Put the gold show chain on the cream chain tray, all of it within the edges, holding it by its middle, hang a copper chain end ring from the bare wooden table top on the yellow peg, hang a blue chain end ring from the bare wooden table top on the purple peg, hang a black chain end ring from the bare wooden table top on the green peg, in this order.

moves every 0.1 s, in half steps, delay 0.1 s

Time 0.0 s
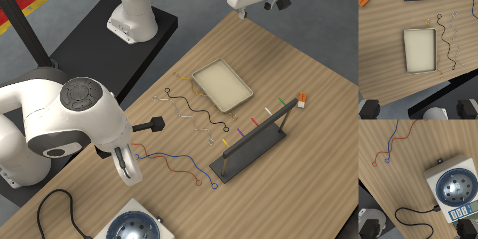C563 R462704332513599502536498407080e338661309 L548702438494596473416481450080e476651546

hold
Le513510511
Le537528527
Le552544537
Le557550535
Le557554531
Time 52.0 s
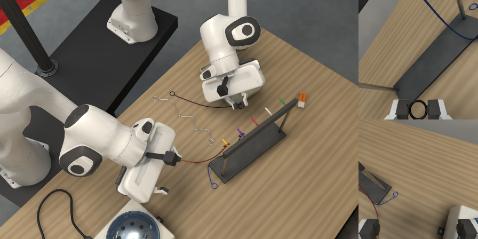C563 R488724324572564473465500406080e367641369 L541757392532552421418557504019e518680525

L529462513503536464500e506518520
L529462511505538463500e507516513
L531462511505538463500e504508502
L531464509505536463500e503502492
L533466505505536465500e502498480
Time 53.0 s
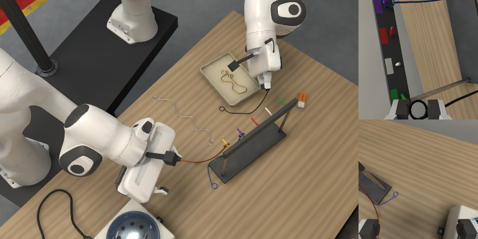C563 R488724324572564473465500406080e367641369 L558738396506547412493588546019e519682519

L516500480
L511502489
L504502496500500500500
hold
L500500500
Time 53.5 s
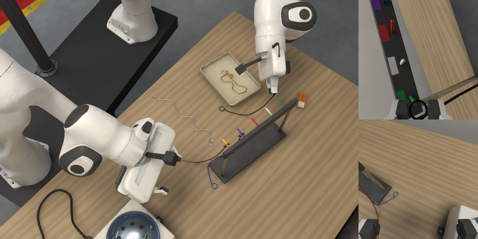C563 R488724324572564473465500406080e367641369 L561738392503547412500588547019e520683512

L500500500
hold
hold
hold
hold
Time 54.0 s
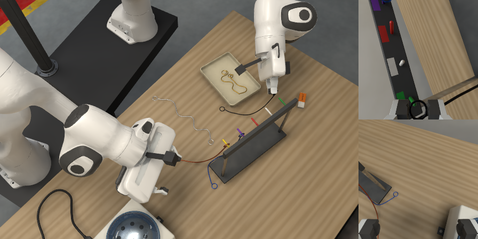C563 R488724324572564473465500406080e367641369 L561738392503547412500588547019e520683512

hold
hold
hold
hold
hold
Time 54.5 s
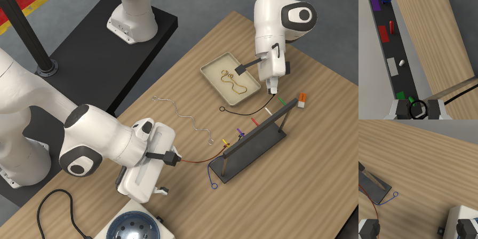C563 R488724324572564473465500406080e367641369 L561738392503547412500588547019e520683512

L502500498
L503500494
L507502489
L511504485
L512506481
L514506479
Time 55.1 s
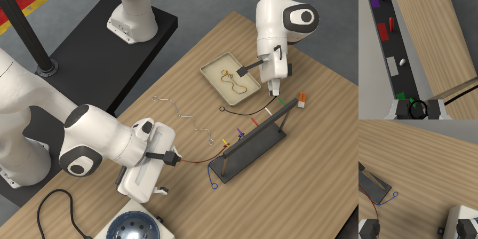C563 R488724324572564473465500406080e367641369 L563738390503547412500588547019e521685509

L514504481
L513504485
L511504489
L507504491500498500514
hold
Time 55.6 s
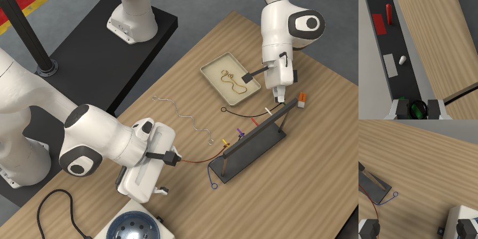C563 R488724324572564473465500406080e367641369 L566740385503547412500588547019e521688503

hold
hold
hold
hold
hold
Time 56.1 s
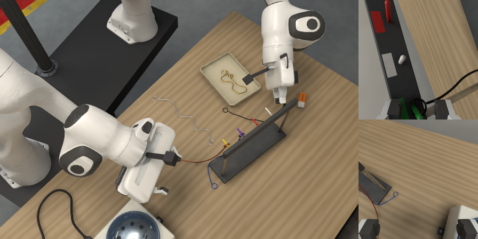C563 R488724324572564473465500406080e367641369 L567740384504547412500588547033e521689502

hold
hold
hold
hold
hold
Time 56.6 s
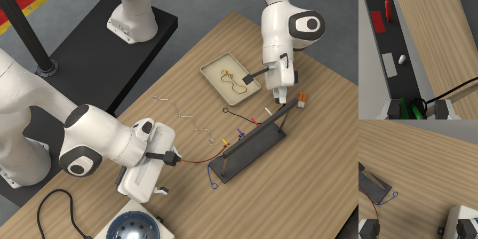C563 R488724324572564473465500406080e367641369 L567740384504547412500588547033e521688502

hold
hold
hold
hold
hold
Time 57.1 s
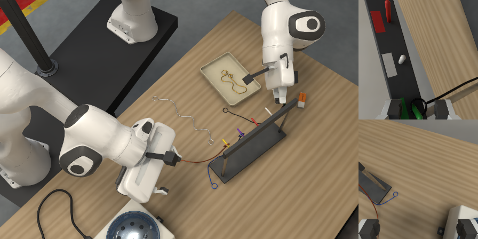C563 R488724324572564473465500406080e367641369 L567740384504547412500588547033e521688502

hold
hold
hold
hold
hold
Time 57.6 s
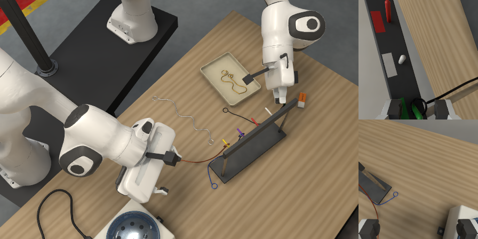C563 R488724324572564473465500406080e367641369 L567740384504547412500588547033e521689502

hold
hold
hold
L495498507
L489496513
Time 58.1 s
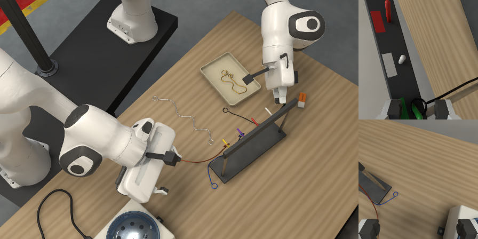C563 R488724324572564473465500406080e367641369 L567740384504547412500588547033e521689502

L484494524500496504500
L479494530499490512500
L479494534498482524500
L483492532497474532500
L485490530498468538500
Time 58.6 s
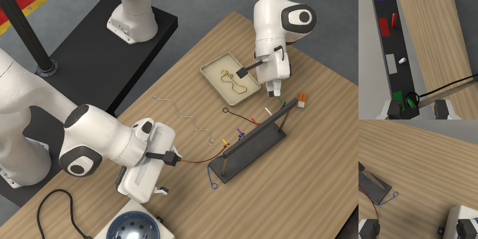C563 R488724324572564473465500406080e367641369 L562739391506547412487588546033e520683512

L487490531498466542540
L489490529498466542540
L491490531498466540540
L491488531498466540540
L493488531498466542535
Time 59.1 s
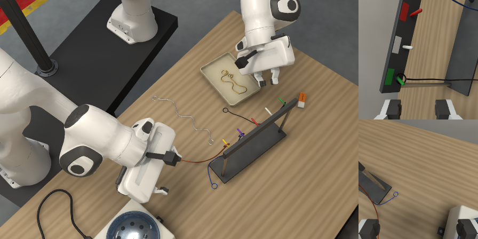C563 R488724324572564473465500406080e367641369 L559736399517549415441574532046e514674523

L495486529498466542500
L495486531498466540500
L495486531498466540500
L495488531498466540500
L494488527498466540500
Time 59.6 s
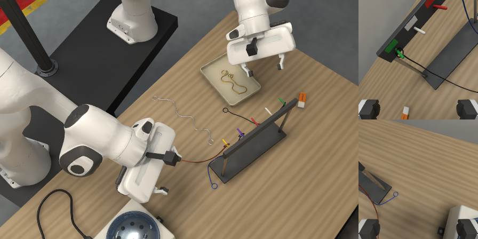C563 R488724324572564473465500406080e367641369 L557732408523556420410543503080e503662524

L497488528498466540500
L498486526497468536500
L498486524499472532500
L498492518500480524500e478488480
L497494508501488514500e491496493
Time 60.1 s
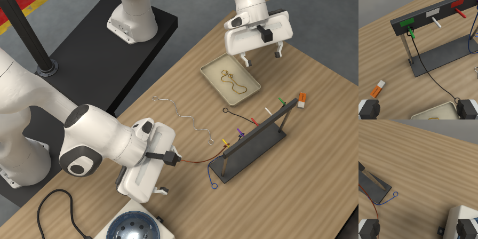C563 R488724324572564473465500406080e367641369 L556729416526562426404506472080e489651514

L501500506501496506500e498498496
Le500500498
hold
hold
hold
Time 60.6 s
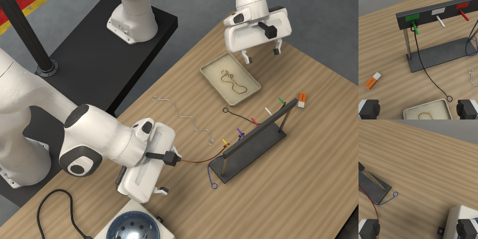C563 R488724324572564473465500406080e367641369 L556728417525564428406500467080e488650513

hold
hold
hold
hold
hold
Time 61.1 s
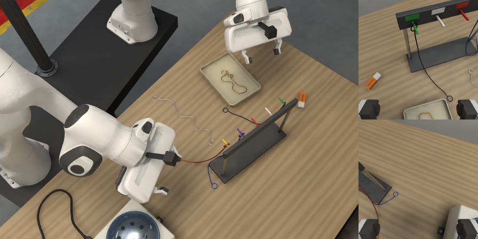C563 R488724324572564473465500406080e367641369 L556728417525564428405500467080e488650513

hold
hold
hold
hold
hold
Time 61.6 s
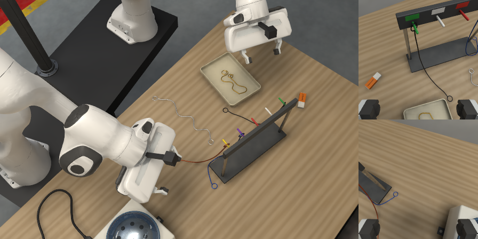C563 R488724324572564473465500406080e367641369 L556728417525564428405500467080e488650513

done
